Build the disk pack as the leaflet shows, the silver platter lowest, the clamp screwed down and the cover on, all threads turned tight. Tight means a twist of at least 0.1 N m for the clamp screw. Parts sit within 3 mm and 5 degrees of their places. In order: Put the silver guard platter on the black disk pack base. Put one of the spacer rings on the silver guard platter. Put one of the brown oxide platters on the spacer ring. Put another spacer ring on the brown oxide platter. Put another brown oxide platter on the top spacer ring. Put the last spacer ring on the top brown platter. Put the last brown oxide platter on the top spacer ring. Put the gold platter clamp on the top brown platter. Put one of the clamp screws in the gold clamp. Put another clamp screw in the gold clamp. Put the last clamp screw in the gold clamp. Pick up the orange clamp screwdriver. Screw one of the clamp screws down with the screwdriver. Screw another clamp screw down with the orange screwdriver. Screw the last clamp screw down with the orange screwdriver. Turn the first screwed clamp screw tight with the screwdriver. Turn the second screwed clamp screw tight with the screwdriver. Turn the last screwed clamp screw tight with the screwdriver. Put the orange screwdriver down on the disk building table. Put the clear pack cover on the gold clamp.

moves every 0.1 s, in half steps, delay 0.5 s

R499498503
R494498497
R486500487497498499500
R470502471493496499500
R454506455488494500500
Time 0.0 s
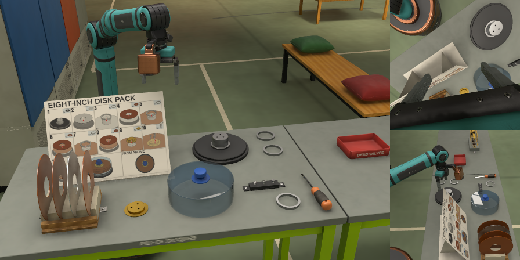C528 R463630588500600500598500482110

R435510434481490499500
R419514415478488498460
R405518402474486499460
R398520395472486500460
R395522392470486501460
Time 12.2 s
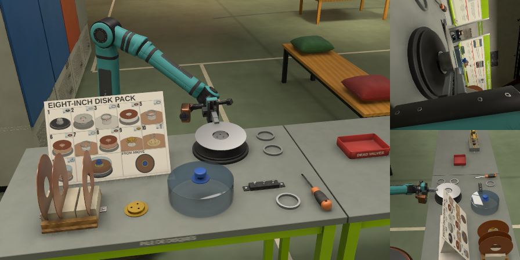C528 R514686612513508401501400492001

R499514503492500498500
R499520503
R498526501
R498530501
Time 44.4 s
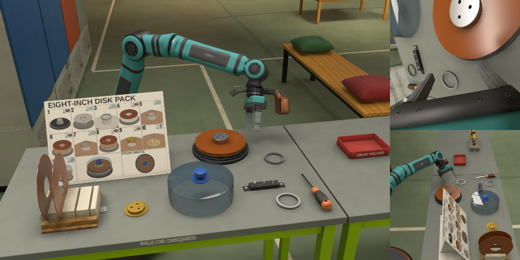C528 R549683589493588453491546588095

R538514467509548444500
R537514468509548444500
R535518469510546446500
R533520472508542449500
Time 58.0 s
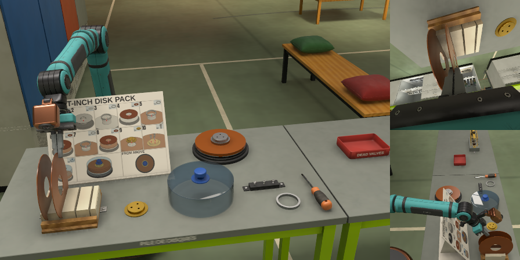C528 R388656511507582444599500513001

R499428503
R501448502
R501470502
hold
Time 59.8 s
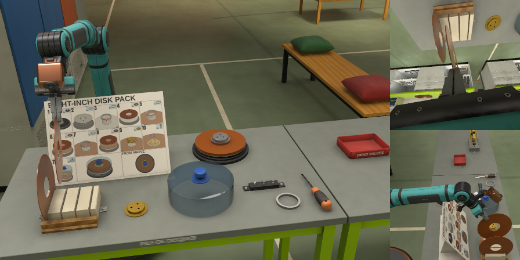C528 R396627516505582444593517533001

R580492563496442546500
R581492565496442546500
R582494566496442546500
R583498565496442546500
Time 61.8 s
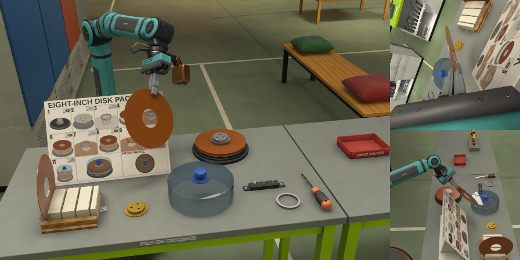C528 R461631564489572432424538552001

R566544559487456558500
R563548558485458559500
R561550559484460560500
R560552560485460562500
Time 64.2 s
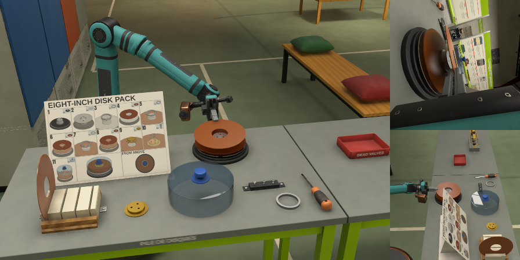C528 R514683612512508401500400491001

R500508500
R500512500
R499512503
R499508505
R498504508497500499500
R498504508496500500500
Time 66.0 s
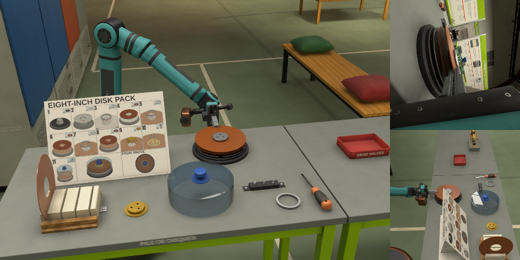C528 R514690613512504401501400496001

hold
R498496504
R497496515
R495496528
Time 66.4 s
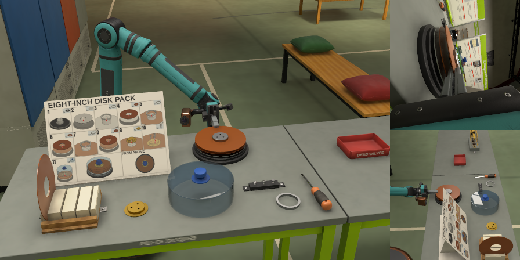C528 R514690613512503401501400497007

R495494540501502497500
R494488542501504493500
R499474526503512482500
R505458504506518471500
R511450480512528456500
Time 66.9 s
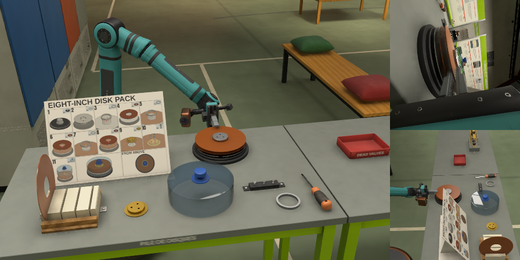C528 R514690613513504401501400496006

R516448468514532448500
R517454461516536443500
R520458459516538440500
R521466456516540440500
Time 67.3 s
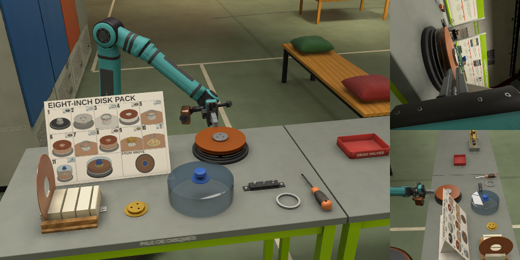C528 R513688619510504401495400496006

R523472455516540440500
R523478452516540440500
R522480450515540441500
R527482450514540439500
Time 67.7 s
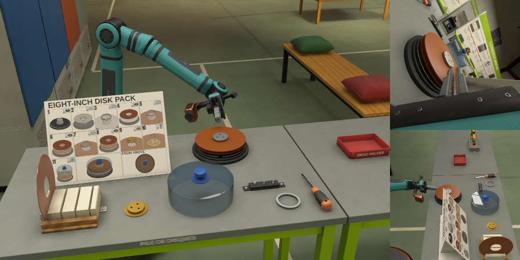C528 R516680613494511401466406491006

R526486448512540440540
R528490447512540440540
R528494445512540440540
R530496444512540440540
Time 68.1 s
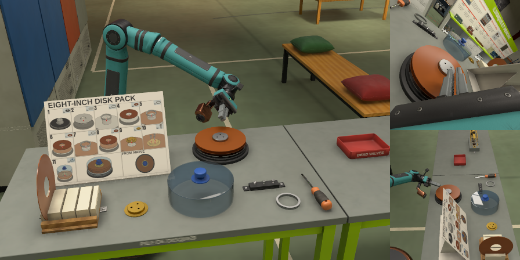C528 R520676606478525406435424495006

R531498441510540441540
R532498438509542439527
R532500436507542440500
R533502433507542440500
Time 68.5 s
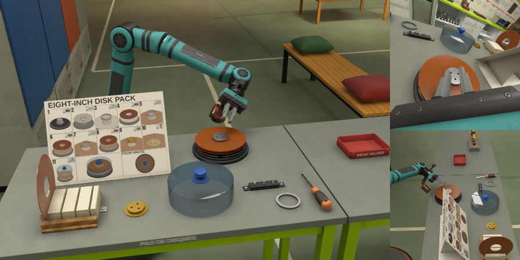C528 R524674597468541415414450508040

R532504431506542441500
R532506431506542441500
R534506430504544442500
R535508427504544442500
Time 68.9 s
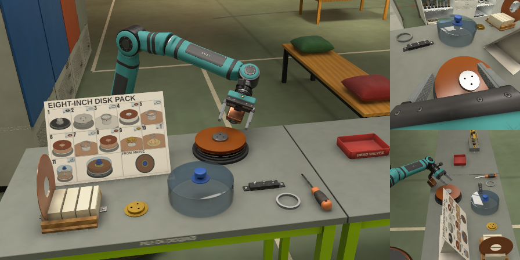C528 R530675585466559427406484530095

R535508427504544442500
R534508426504544442500
R534508426504544442500
R534508423502546443500
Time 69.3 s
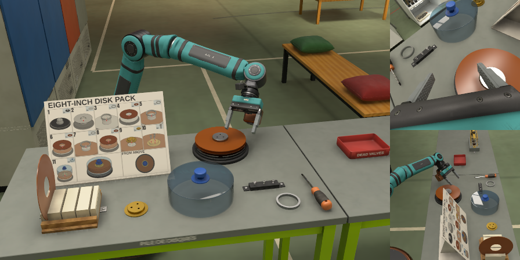C528 R535676575470570436414509550095

R534510423502546443500
R535510425503546445500
R535510425505546444500
R535508425505548444500
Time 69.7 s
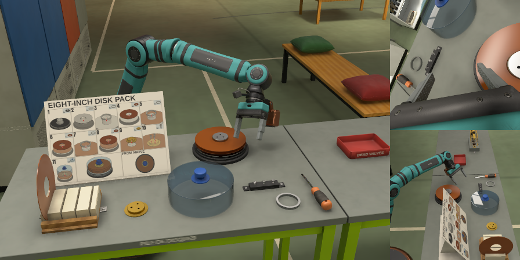C528 R541678563479580444436532570095

R534508423505548444500
R534510423505548444500
R534510423506548446500
R535510425506548446500
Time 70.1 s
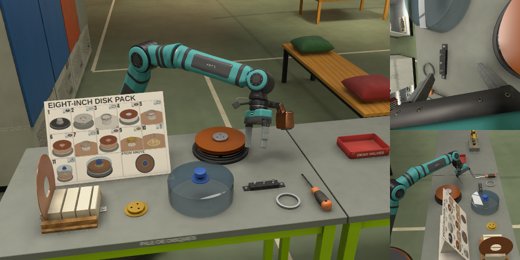C528 R548680549493586450474547585095

R534512426506548446500
R535512427506548446500
R532514427506548446500
R533516428509548447500
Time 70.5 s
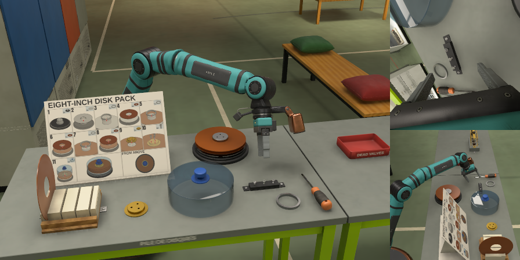C528 R553682538505588453509546588095

R532520431509548447500
R530522435508546449500
R525524442508542454500
R518522455507532464500
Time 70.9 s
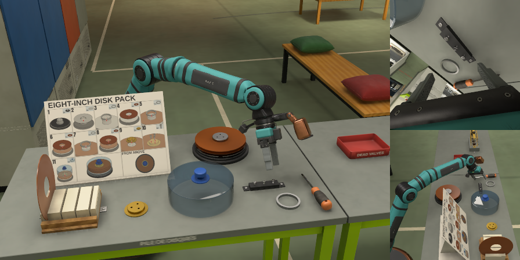C528 R559685523520586453549533581095

R513516470504522475500
R506508483501512486500
R501502495501506493500
hold
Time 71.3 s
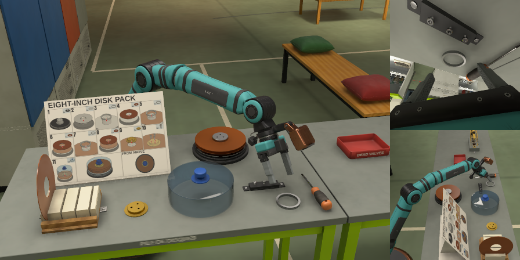C528 R564688513530582451573513567095

hold
hold
hold
R502508496
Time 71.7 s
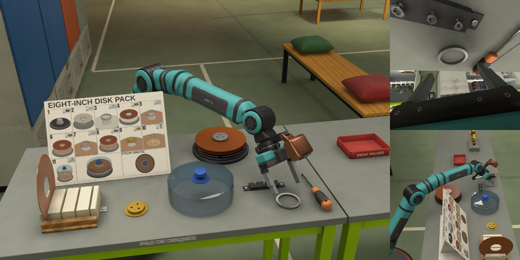C528 R566691508535578449582501557095

R505518493
R507534489
R507542489
R505540493
R502534496
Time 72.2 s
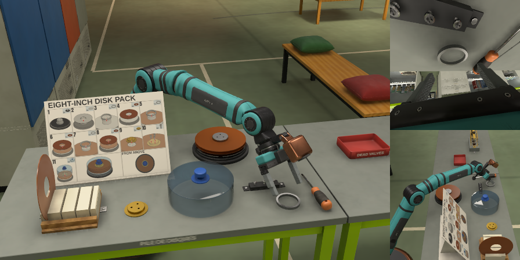C528 R566691508536578449582500557095

R500522500
hold
hold
hold
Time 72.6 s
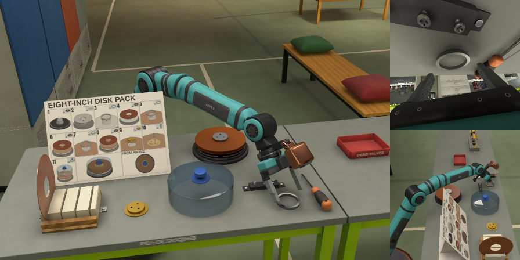C528 R567698506536578449582500557095

R499496503500500500460
R499496503500500500460
R499496503500500500460
R497496502498500501490
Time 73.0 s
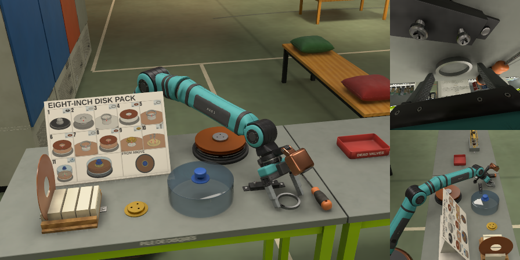C528 R568701505536578449582500557095

R497496502498500501490
R497496502500500500490
R499496503
hold
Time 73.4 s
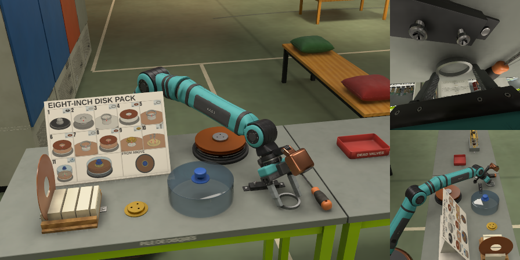C528 R568701505536578449582500557074

hold
hold
hold
R498480501
R496464505
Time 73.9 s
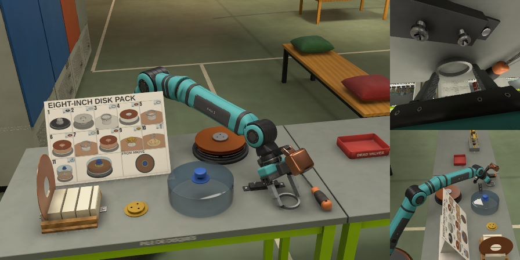C528 R567701506536578449582500557074

R484444525500498500500
R469432550500496500500
R450430586501494502500
R433432612503490501500
R423448631504488502500
R416458640504488502500
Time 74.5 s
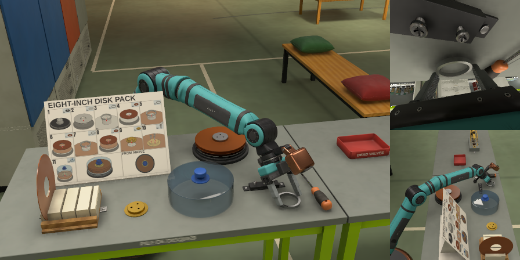C528 R567699506536578449582500557074

R416468643502488503500
R417472644501488502500
R415476645501488502500
R415478645502488499500
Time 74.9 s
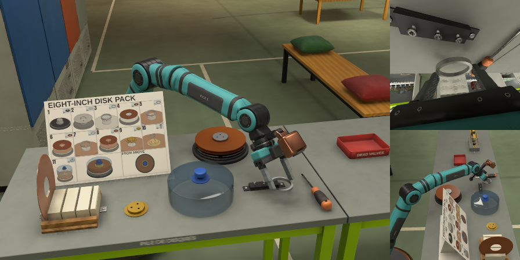C528 R560688519537579450580500560074

R414480644502488499500
R414482644500488500500
R414486644500488500500
R416492643499488498500
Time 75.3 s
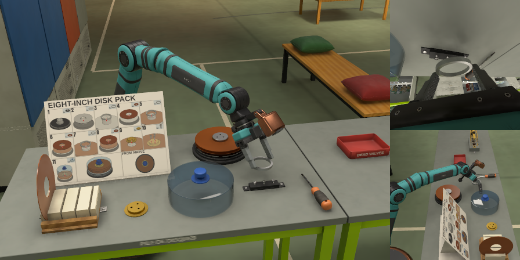C528 R545683544540579454575501566074

R423500631499488498500
R432506615499490498500
R448512587500492500500
R466514561500494500500
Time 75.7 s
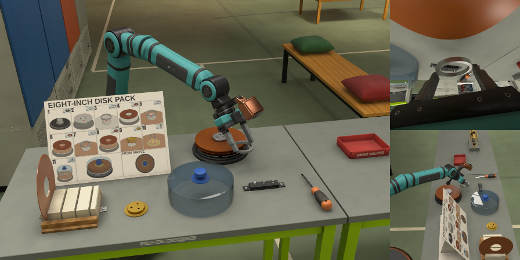C528 R531680568543579456571500571074

R480510534
hold
hold
hold
